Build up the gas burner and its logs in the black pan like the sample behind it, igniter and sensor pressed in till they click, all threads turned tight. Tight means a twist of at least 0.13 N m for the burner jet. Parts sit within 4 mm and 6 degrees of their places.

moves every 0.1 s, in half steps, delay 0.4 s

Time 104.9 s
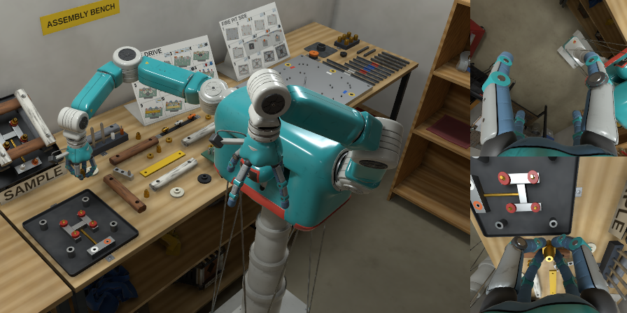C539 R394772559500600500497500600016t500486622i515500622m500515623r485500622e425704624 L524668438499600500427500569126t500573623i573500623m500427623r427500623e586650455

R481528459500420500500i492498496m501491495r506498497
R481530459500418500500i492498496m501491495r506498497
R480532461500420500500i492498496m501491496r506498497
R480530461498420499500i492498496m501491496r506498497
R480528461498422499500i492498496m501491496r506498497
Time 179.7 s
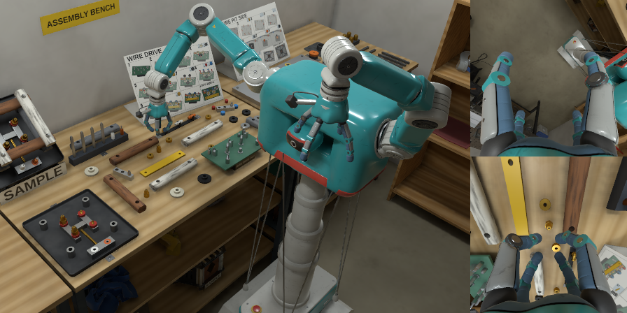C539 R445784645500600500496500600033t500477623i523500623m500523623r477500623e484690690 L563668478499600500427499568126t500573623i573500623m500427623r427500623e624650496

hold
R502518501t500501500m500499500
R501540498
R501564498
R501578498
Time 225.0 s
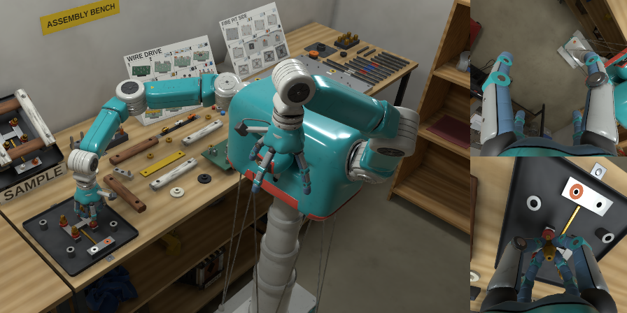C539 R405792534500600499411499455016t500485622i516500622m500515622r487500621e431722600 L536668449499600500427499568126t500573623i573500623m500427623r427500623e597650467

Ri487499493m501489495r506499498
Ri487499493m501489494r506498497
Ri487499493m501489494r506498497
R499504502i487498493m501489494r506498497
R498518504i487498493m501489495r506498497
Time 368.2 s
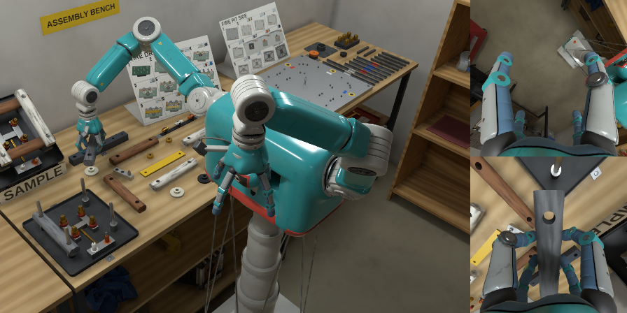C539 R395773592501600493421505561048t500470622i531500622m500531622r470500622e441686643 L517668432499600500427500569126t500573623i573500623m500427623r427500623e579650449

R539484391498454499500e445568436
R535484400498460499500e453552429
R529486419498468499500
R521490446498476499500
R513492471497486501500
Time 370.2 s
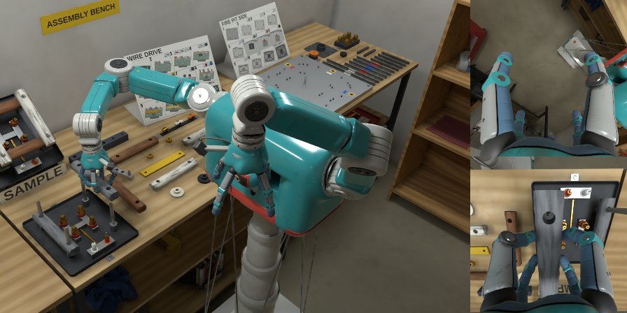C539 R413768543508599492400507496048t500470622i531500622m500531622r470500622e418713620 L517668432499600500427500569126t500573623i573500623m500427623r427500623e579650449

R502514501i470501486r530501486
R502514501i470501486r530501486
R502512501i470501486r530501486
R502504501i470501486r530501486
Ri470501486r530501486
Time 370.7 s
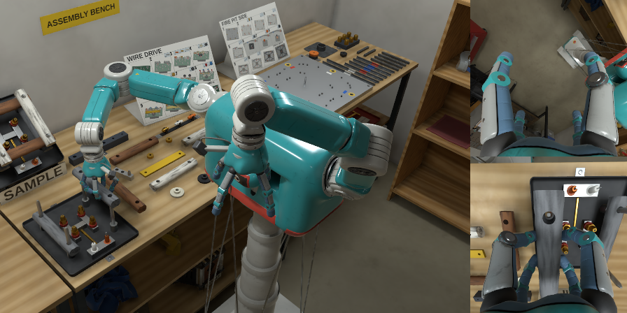C539 R413775544507600493400507497048t500470622i531500622m500531622r470500622e418716619 L517668432499600500427500569126t500573623i573500623m500427623r427500623e579650449

Ri470501486r530501486
Ri470501486r530502486
R501498503i470502486r530502486
R501512503i470502486r530502486
R502528501i470502486r530502486
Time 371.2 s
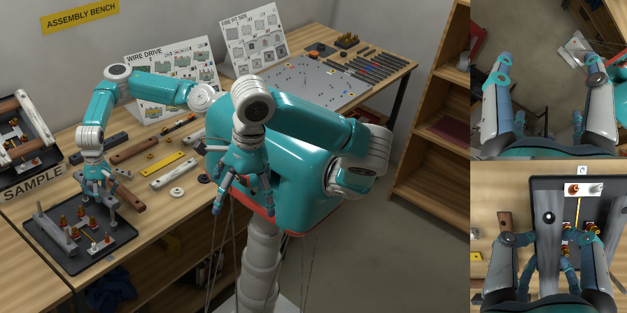C539 R413778544507600493400507497048t500470622i531500622m500531622r470500622e418718619 L517668432499600500427500569126t500573623i573500623m500427623r427500623e579650449

R502540501i470502486r530502486
R502546501i470502486r530502486
R502550501i470502486r530502486
R502548501i470502486r530502486
R502536501i470502486r530502486
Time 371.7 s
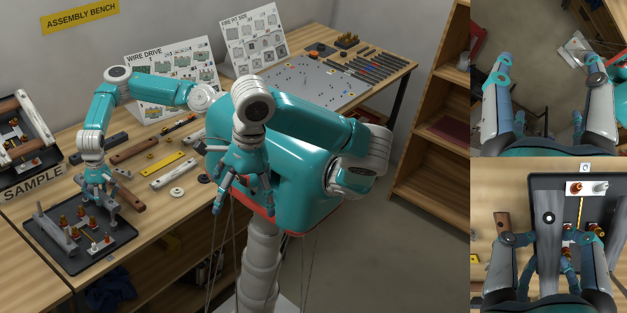C539 R413783544507600493400507497048t500470622i531500622m500531622r470500622e418719619 L517668432499600500427499569126t500573623i573500623m500427623r427500623e579650449

R501526503501500503500i470502486r530502486
R502516501i470502486r530502486
R502510501i470502486r530502486
R501504503i470502486r530502486
Ri470502486r530502486
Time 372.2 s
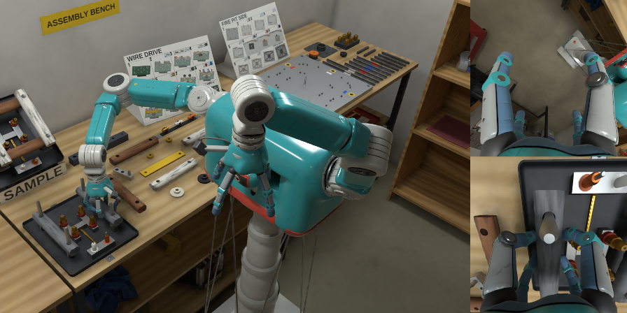C539 R413796544507600493400507497048t500470622i531500622m500531622r470500622e418726618 L517668432499600500427500569126t500573623i573500623m500427623r427500623e579650449

Ri470502486r530502486
Ri470502486r530502486
R502498501t500516494i477502491m500476491r523502491
Rt500505498i492501498m500491498r508501498
Rt500499500i501500500m500501500r499500500
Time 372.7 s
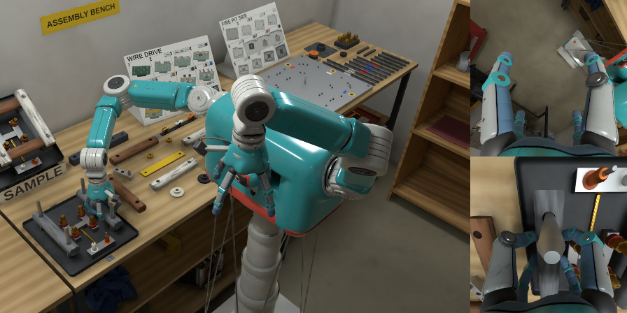C539 R413799544506600493400506497048t500470622i531500622m500531622r470500622e418728617 L517668432499600500427499569126t500573623i573500623m500427623r427500623e579650449

Rt500498500i502500500m500502500r498500500
Rt500497500i503500500m500503500r497500500
Rt500496500i503500500m500503500r497500500
Rt500494500i505500500m500505500r493500500
Rt500495501i505500501m500505500
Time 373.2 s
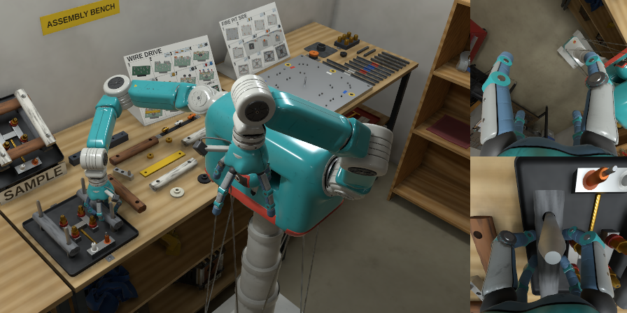C539 R413799544506600494400506497052t500468622i533500622m500533623r468500623e418728617 L517668432499600500427499569126t500573623i573500623m500427623r427500623e579650449

Ri503500501m500503500r496500500
R500498500
R500494500
R500478500
R501458503
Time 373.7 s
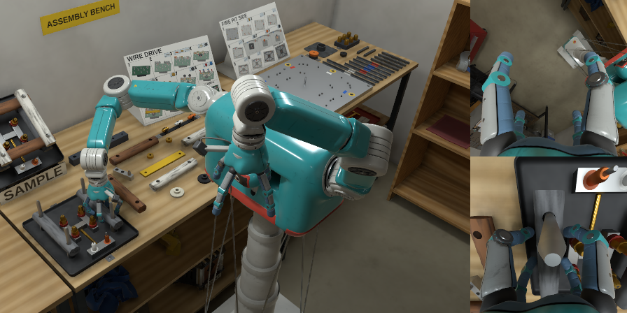C539 R413799544506600494400506497064t500462623i539500623m500539623r462500623e418728617 L517668432499600500427499569126t500573623i573500623m500427623r427500623e579650449

R502438516500506500500
R504426535501516498500
R505434568503532499500
R507454599504546500500
R509470613505554498500
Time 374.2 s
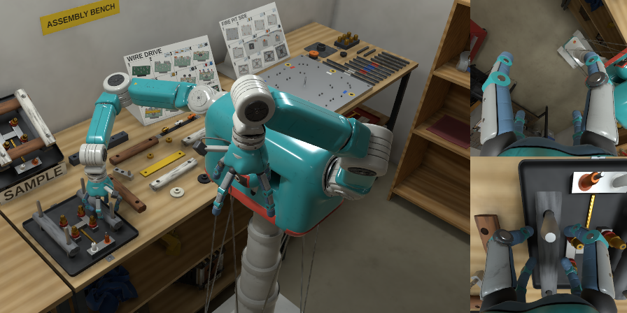C539 R413793544506600494400506497065t500461623i539500623m500539623r461500623e418726618 L517668432499600500427499569126t500573623i573500623m500427623r427500623e579650449

R510480616505556498500
R508488617506556501500
R507494619506556501500
R509496620504556500500e574404521
R509496620504558500500e569418513
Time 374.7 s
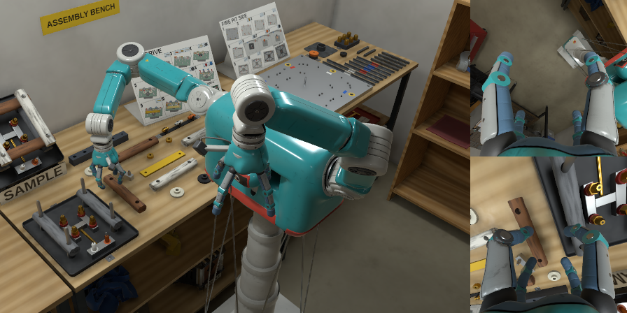C539 R415780567505600495407507535065t500461623i539500623m500539623r461500623e427706635 L517668432499600500427500569126t500573623i573500623m500427623r427500623e579650449

R509496620504558502500e563432506
R507498619504556502500
R508502617504554502500
R508504615505554502500
R507508604504550502500
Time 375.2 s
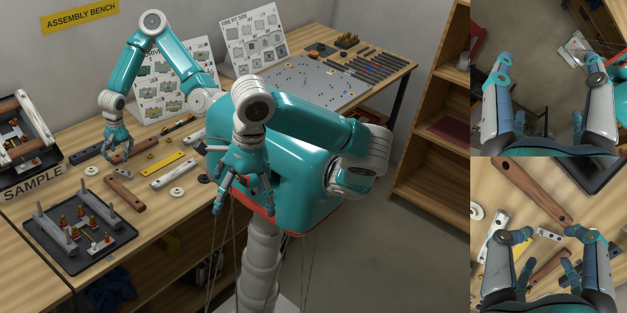C539 R417779600503600497439504579065t500461623i539500623m500539623r461500623e446679644 L517668432499600500427500569126t500573623i573500623m500427623r427500623e579650449

R508512586502542501500
R504516561502528501500
R502516536502516501500
R502510516
R502502505
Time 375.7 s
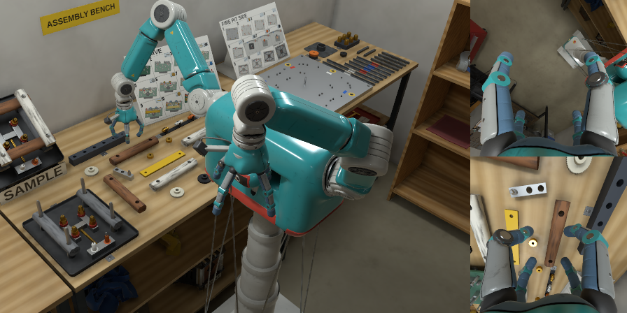C539 R418781630500600499485501599065t500461623i539500623m500539623r461500623e458668644 L517668432499600500427499569126t500573623i573500623m500427623r427500623e579650449

hold
hold
hold
hold
R500498500
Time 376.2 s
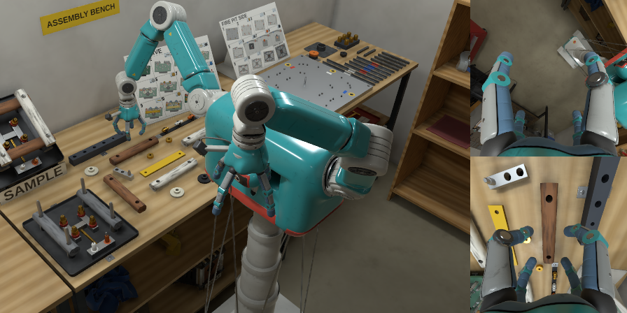C539 R419784637500600500496500600065t500461623i539500623m500539623r461500623e457669645 L517668432499600500427499569126t500573623i573500623m500427623r427500623e579650449

R498498499
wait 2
R502498501500502500500
hold
R502508501
R500526500
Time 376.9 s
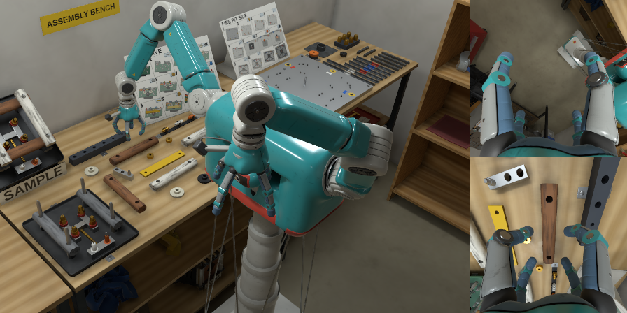C539 R419784637500600500496500600065t500461623i539500623m500539623r461500623e457669645 L517668432499600500427499569126t500573623i573500623m500427623r427500623e579650449

R500550500
R499572502
R501574503
R502560501
R502544501
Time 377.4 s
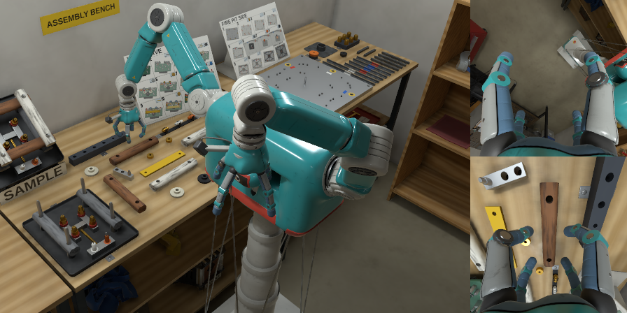C539 R419789637500600500497500600065t500461623i539500623m500539623r461500623e455671645 L517668432499600500427499569126t500573623i573500623m500427623r427500623e579650449

R502532501
R500518500
R500506500
hold
hold
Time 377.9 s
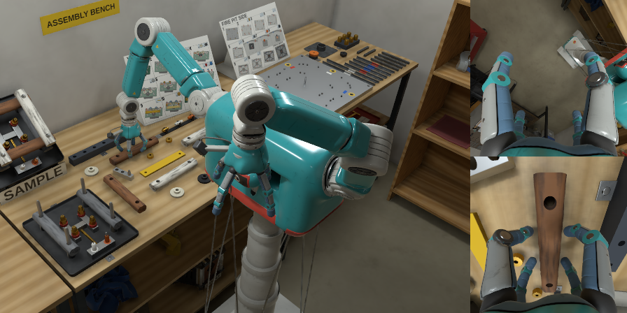C539 R419806637500600500497500600065t500461623i539500623m500539623r461500623e444683645 L517668432499600500427499569126t500573623i573500623m500427623r427500623e579650449

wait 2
Rt500504500i496500500m500496500r504500500
Rt500505500i495500500m500495500r505500500
Rt500505500i495500500
Rt500506500i494500500m500495500r505500500
Rt500506500i499500500m500501500r505500500
Rt500506500m500501500r505500500
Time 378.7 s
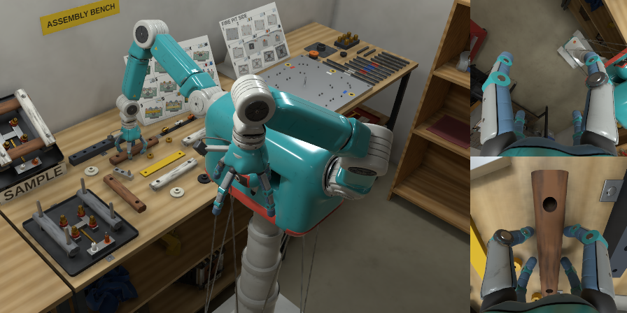C539 R419807637500600500497500600062t500463623i538500623m500538623r463500623e442686645 L517668432499600500427499569126t500573623i573500623m500427623r427500623e579650449

R502498501t500500499r502500500
Rt500509497i485500496m500485497r511500497
Rt500517493i472500490m500473491r523500491
Rt500524489i465500483m500466484r531500484
R502494501t500523490m500468485r530500485
R500476500i467500484
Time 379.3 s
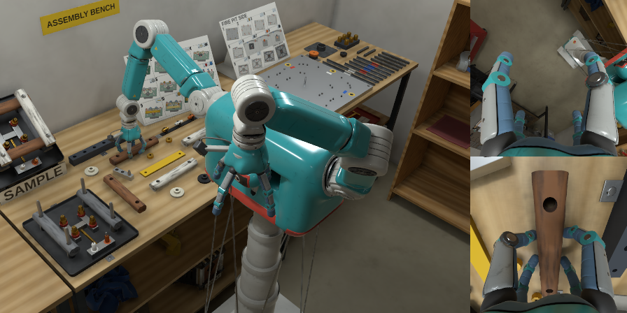C539 R419807637500600500497500600054t500469623i535500624m500536623r469500623e442686645 L517668432499600500427499569126t500573623i573500623m500427623r427500623e579650449

R500456500i468500485
R500434500
R498416495
R489408471
R477410444e539462495
R463428420
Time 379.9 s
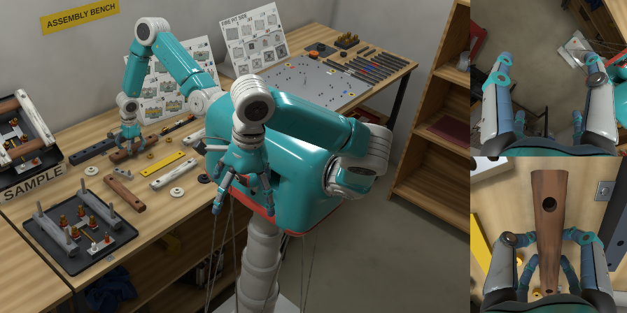C539 R419803637500600500497500600048t500471622i532500623m500532622r471500622e444682645 L517668432499600500427500569126t500573623i573500623m500427623r427500623e579650449

R456446406
R453462398
R451470393
R451478393
R451482393
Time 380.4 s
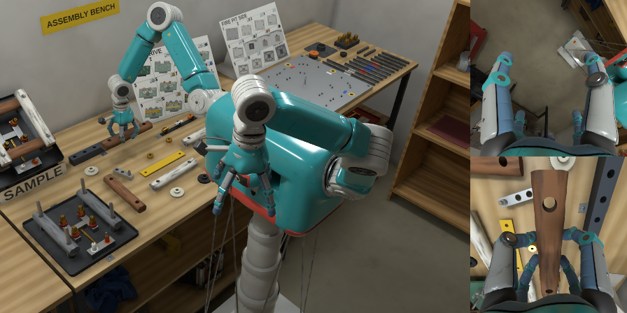C539 R414781626500600500497500600048t500471622i532500623m500532622r471500622e454670643 L517668432499600500427499569126t500573623i573500623m500427623r427500623e579650449

R452482391
R450482391
R451482393
R452482391e429608438
R453482392e436588417
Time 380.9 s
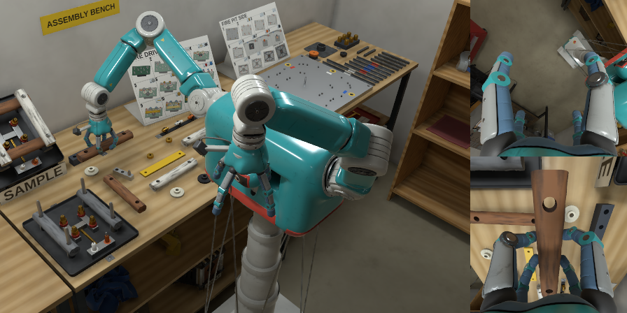C539 R400774597500600500497500600048t500471622i532500623m500532622r471500622e442682642 L517668432499600500427499569126t500573623i573500623m500427623r427500623e579650449

R454482390m501469486e444570403
R456484400m501469486
R463486414m501469486
R474488436t500521491m502469486
R484490458m502469486
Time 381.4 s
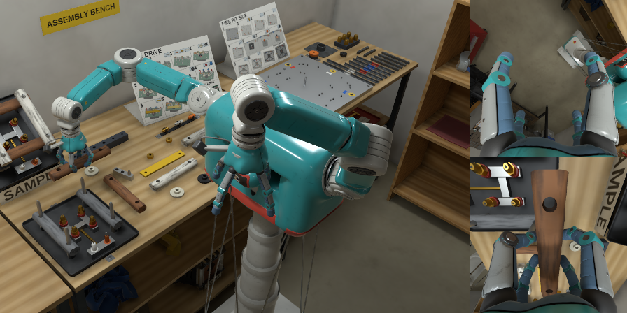C539 R386770567500600500497500600047t500471622i532500623m500532622r471500622e423711629 L517668432499600500427500569126t500573623i573500623m500427623r427500623e579650449

R494492480m502469486
R500494496i468501485m502469486r529501486
Ri468501485m502469486r529501486
Ri468501485m502469486r529501486
Ri468501485m502469486r529501486
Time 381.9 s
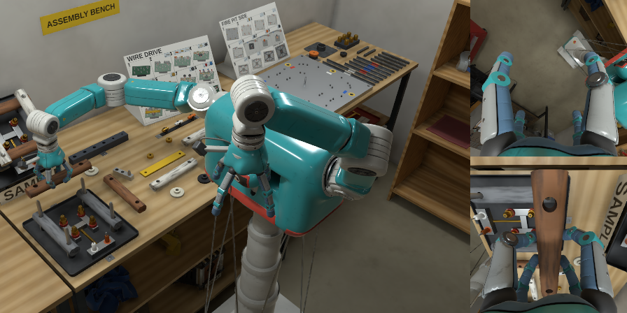C539 R377768545500600500496500600048t500471622i532500623m500532622r471500622e415720607 L517668432499600500427499569126t500573623i573500623m500427623r427500623e579650449

Ri468501485m502469486r529501486
Ri468501485m502469486r529501486
R503494503i468501485m502469486r529501486
Ri468501485m502469486r529501486
Ri468501485m502469486r529501486
Ri468501485m502469486r529501486
Ri468501485m502469486r529501486
R501502503i468501485m502469486r529501486
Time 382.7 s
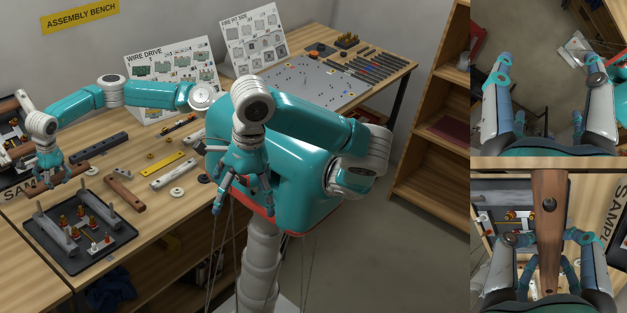C539 R377767545500600500496500600048t500471622i532500623m500532622r471500622e415720606 L517668432499600500427500569126t500573623i573500623m500427623r427500623e579650449

R501516503501500498500i468501485m502469486r529501486
R502524501i468501485m502469486r529501486
R502524501i468501485m502469486r529501486
R502522501i468501485m503469486r529501486
R504518502i468501485m503469486r529501486
R502512501i468501485m503469486r529501486
R502512501i468501485m503469486r529501486
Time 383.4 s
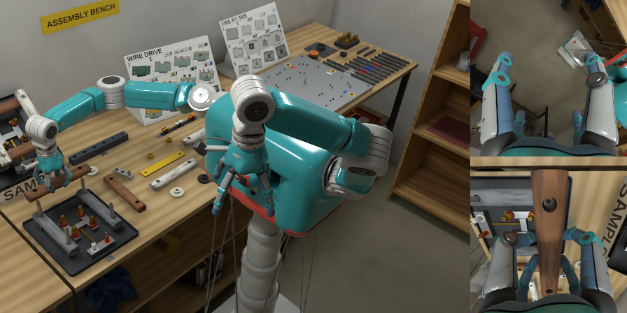C539 R376772545501600500496500600048t500471622i532500623m500532622r471500622e415722606 L517668432499600500427500569126t500573623i573500623m500427623r427500623e579650449

R502508501i468501485m503469486r529501486
Ri468501485m503469486r529501486
R502496501i468501485m503469485r529501485
Ri468501485m503469485r529501485
Ri468501485m503469485r529501486
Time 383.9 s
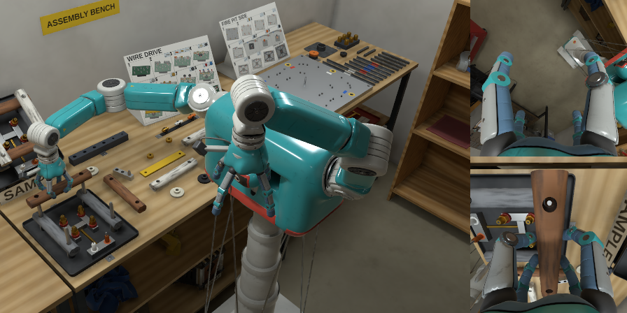C539 R377778545501600500496500600048t500471622i532500623m500532622r471500622e415724606 L517668432499600500427499569126t500573623i573500623m500427623r427500623e579650449

R501502503i468501485m503469486r529501486
R501518503i468501485m503469486r529501486
R502532501i468501485m503469485r529501485
R502540501i468501485m503469485r529501485
R504540502i468501485m503469485r529501486
R502528501i468501485m503469485r529501486
R502518501i468501485m503469485r529501485
